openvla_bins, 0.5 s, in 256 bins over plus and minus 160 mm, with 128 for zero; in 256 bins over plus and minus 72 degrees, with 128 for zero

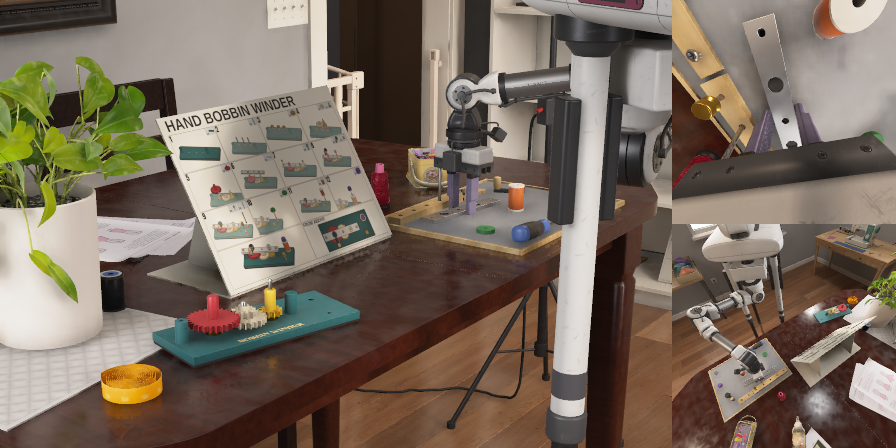R 245 -35 2176, 1 96 28, 70 19 -69, 32. Base. Camera 583, -1 -96 -27

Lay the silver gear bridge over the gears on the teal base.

128 107 122 128 128 128 0 128 128 128
